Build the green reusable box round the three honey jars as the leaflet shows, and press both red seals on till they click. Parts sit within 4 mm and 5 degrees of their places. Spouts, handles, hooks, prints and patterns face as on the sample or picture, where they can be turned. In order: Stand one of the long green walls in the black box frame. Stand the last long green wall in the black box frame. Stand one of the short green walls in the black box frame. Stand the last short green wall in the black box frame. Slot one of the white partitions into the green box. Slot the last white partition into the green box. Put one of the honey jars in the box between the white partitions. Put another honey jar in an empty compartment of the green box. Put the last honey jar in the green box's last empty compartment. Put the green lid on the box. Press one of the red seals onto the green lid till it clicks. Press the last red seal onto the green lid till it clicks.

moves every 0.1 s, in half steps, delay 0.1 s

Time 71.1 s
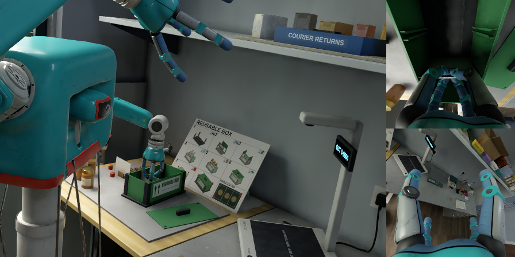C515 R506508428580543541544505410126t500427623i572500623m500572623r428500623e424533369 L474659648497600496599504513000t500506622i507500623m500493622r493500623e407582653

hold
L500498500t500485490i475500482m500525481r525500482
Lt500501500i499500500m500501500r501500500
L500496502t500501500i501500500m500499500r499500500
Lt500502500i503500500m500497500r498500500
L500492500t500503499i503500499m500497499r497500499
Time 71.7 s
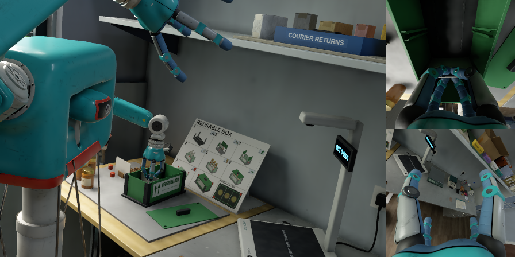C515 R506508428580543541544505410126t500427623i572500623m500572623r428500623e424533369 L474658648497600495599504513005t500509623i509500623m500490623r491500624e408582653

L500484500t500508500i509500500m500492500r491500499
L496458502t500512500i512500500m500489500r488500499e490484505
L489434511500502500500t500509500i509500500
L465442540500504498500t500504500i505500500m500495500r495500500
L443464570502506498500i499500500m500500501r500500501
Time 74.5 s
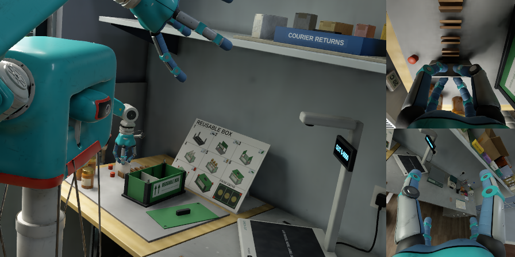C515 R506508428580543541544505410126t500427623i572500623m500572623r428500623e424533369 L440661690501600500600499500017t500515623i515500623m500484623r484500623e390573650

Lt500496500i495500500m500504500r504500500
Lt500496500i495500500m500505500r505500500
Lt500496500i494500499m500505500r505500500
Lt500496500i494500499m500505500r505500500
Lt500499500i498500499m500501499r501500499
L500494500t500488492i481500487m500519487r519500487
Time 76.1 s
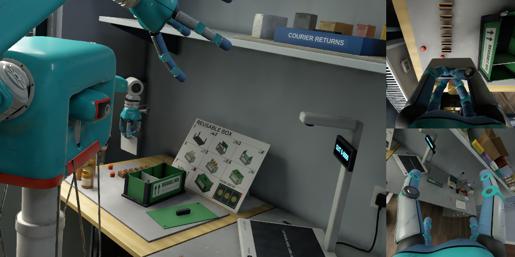C515 R505508428580543541544505410126t500427623i572500623m500572623r428500623e424533369 L446631687501600499600499501001t500506621i507500622m500492622r493500621e385567650

L598498449496490498500
L600498449496490496500
L598500451496490496500
L594500452496492496500e569510519
L577502461498492496500
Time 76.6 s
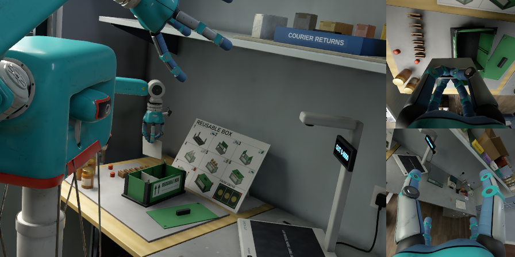C515 R506508428580543541544505410126t500427623i572500623m500572623r428500623e424533369 L472630674504600495599496511000t500506621i507500622m500492622r493500621e401572655

L556502470498494498500
L533500482
L515500493
hold
hold
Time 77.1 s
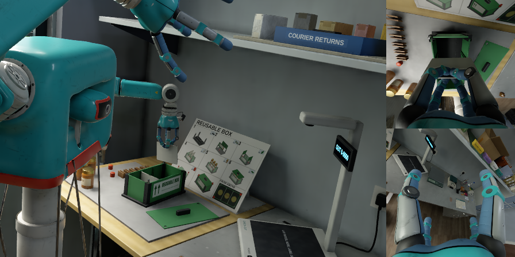C515 R506508428580543541544505410126t500427623i572500623m500572623r428500623e424533369 L486630667505600494599495515000t500506621i507500622m500492622r493500621e412574658

hold
Li462500458
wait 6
L495504490498502502500
L489508481496504504500
L489512479498504506500
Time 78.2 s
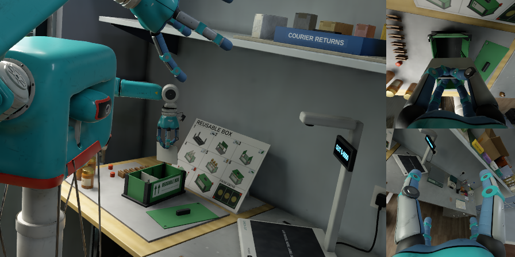C515 R506508428580543541544505410126t500427623i572500623m500572623r428500623e424533369 L486631666505600494599496514000t500506621i507500622m500492622r493500621e412574657

L491516483498504506500
L497518492
L498518498
L500514500
L500510500
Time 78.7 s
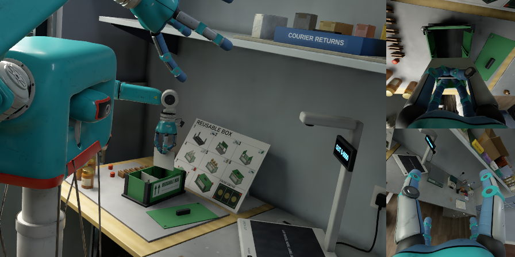C515 R506508428580543541544505410126t500427623i572500623m500572623r428500623e424533369 L484636662501600492599500512000t500506621i507500622m500492622r493500621e412576657

L500508500
L498508500
L496506502
L496504504
L498502502502500502500t500475478i462499458m501538459r537499461
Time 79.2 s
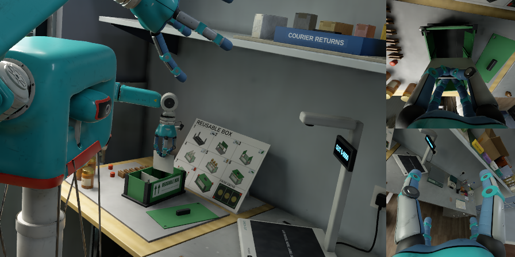C515 R506508428580543541544505410126t500427623i572500623m500572623r428500623e424533369 L484639663501600492599499512000t500506621i507500622m500492622r493500621e412577656

L502504498504500504500
L506506496506502506500
L506508496506500506500
L504512496504500504500
L502514496504500504500
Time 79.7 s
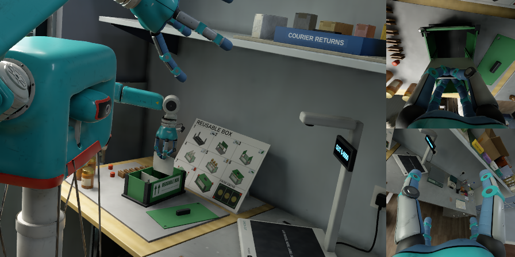C515 R506508428580543541544505410126t500427623i572500623m500572623r428500623e424533369 L484641662497600495599503511000t500506621i507500622m500492622r493500621e415577657

L500508498
L502500500500500500500
L500498500
Li462499458m501538459r537499462
L498502500i462499458m501538459r537499462
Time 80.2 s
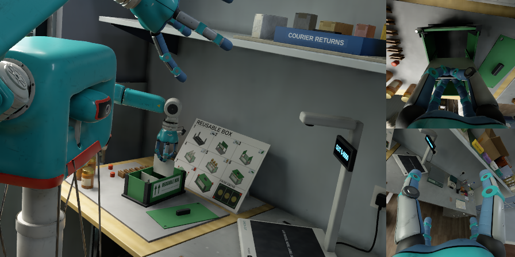C515 R506508428580543541544505410126t500427623i572500623m500572623r428500623e424533369 L485643662496600496599505511000t500506621i507500622m500492622r493500621e416578656

L500516500i462499458m501538459r537499462
L500530500i462499458m501538459r537499462
L500538500i462499458m501538459r537499462
L498540500t501475479i462499458m501538459r537499462
L500538500t501475479i462499458m501538459r537499462
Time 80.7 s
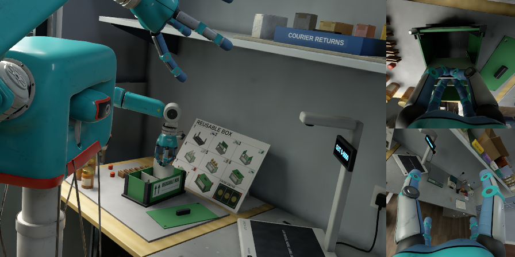C515 R506508428580543541544505410126t500427623i572500623m500572623r428500623e424533369 L485649662495600496599505511000t500506621i507500622m500492622r493500621e417581655

L500536502t501475479i462499458m501538459r537499462e507526486
L500530500t501475479i462499458m501538459r537499462
L500520500t501475479i462499458m501538459r537499462
L498510500t501475479i462499458m501538459r537499462
Lt501475479i462499458m501538459r537499462
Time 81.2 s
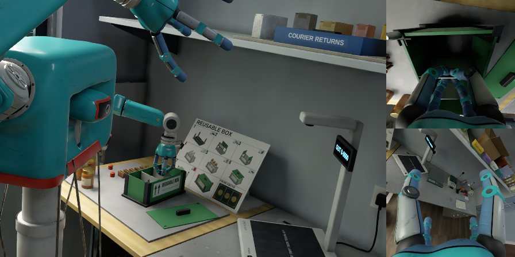C515 R506508428580543541544505410126t500427623i572500623m500572623r428500623e424533369 L485659662496600496599505511000t500506621i507500622m500492622r493500622e418586653

Lt501475479i462499458m501538459r537499462
Lt501475479i462499458m501538459r537499462
Lt501475479i462499458m501538459r537499462
Lt501475479i462499457m501538458r537499461
Lt501480485i467499470m501532471r531499473
Lt500493496i487499492m501513492r512499493
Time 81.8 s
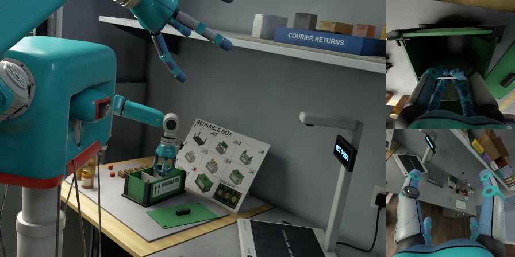C515 R506508428580543541544505410126t500427623i572500623m500572623r428500623e424533369 L485659662496600496599505511000t500506621i507500622m500492622r493500621e418586653

L498498500t500501500i501500500m500499500r499500500
Lt500502500i502500500m500498500r498500500
L498496500t500503500i503500500m500497500r497500500
L500492500t500503500i504500500m500496500r497500500
L500486502t500510500i511500500m500491500r490500500
L500468500t500512501m500490501r489500501
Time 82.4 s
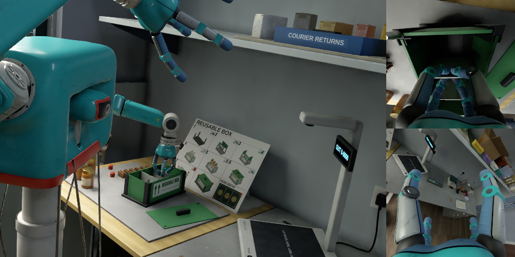C515 R506508428580543541544505410126t500427623i572500623m500572623r428500623e424533369 L485658662496600496599505511009t500510622i510500622m500488622r489500622e418585653

L498450500t500508501i508500501m500493501r492500501
L500444500t500503501
L500448500r499500500
L500468500
L498488500
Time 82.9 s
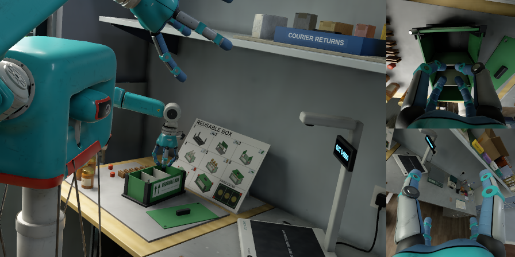C515 R506508428580543541544505410126t500427623i572500623m500572623r428500623e424533369 L485647662496600496599505511027t500520623i520500623m500480623r480500623e416580656

hold
hold
Lr500500501
Lt500507503i511500503m500492503r489500504
Lt500524505i535500504m500475505r463500504
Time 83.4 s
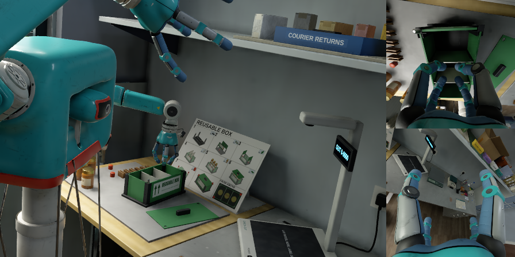C515 R506508428580543541544505410126t500427623i572500623m500572623r428500623e424533369 L485646662496600496599505511027t500520623i520500623m500480623r480500623e416579656

L500498500t500538503i554500498m500459502r443500496
Lt500543498i559500487m500456498r443500488
Lm500468495r456500482
Lt500517496
Li511500493r487500491
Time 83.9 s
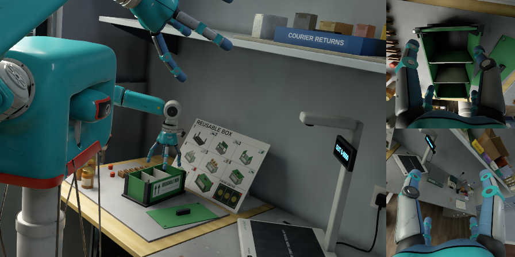C515 R506508428580543541544505410126t500427623i572500623m500572623r428500623e424533369 L485646662496600496599505511119t500567625i582500619m500434626r417500618e416579656

Li509500493r494500495
L494498502t500496499m500503499r497500497
L467498510500496500500t500488500m500512500
L436498520500490500500m500512500
L408498528500486498500t500490500i503500497m500511500e417486488
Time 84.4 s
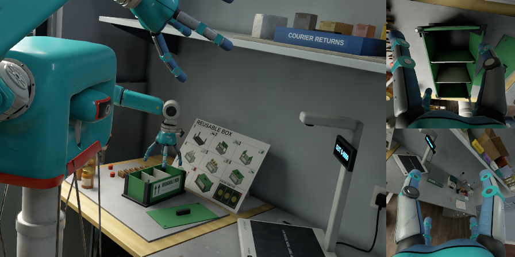C515 R506508428580543541544505410126t500427623i572500623m500572623r428500623e424533369 L482646663496600496599505513121t500568624i593500611m500433623r406500611e414578656

L394498531502486498500t500493500m500511500e405484479
L389498532502484498500t500494500m500511500e406480473
L391498535502484498500t500495500m500511500
L389498534502484498500t500494500m500511500
L387498534500484500500t500493500m500511500e423482461
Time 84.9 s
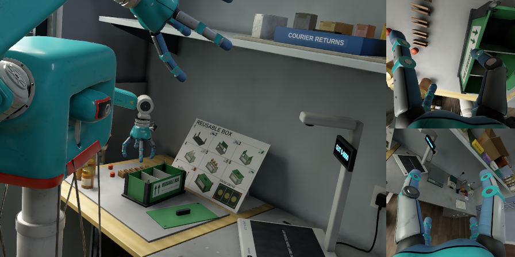C515 R506508428580543541544505410126t500427623i572500623m500572623r428500623e424533369 L454645671498600497596503527091t500555624i593500612m500450623r407500611e389573650

L389498534500484500500t500492500m500511500e430516443
L389498534502484498500t500492500m500505500e439546426
L387498534502484498500t500492500m500504500e451548426
L389502532502484500500t500492500e464534439
L400514531502486500500t500495500e479530452
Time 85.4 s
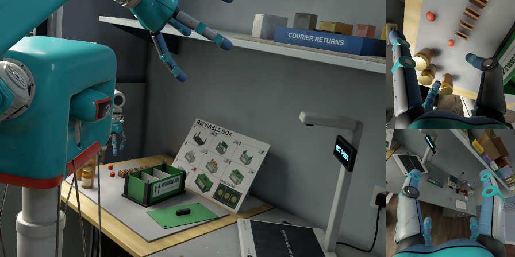C515 R506508428580543541544505410126t500427623i572500623m500572623r428500623e424533369 L424645681500600498591501541069t500543624i593500612m500462624r407500611e371578634

L414526528502488500500t500499499m500502499e491530463
L447538516500492500500t500495498i503500498m500508498r497500498e504528478
L479544507t500498500i503500497m500501500r497500497
L498528502t500498500i503500497r497500497
Lm500497501
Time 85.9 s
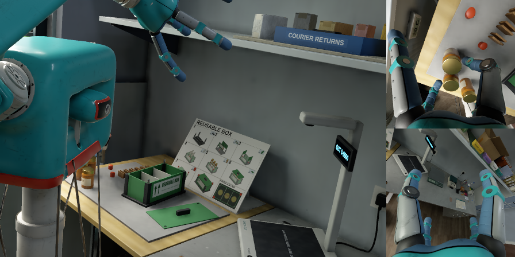C515 R505508428580543541544505410126t500427623i572500623m500572623r428500623e424533369 L405653686501600499587500549056t500536623i594500610m500467622r406500610e369585626

L500498500
hold
hold
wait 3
L504512496
L506524494
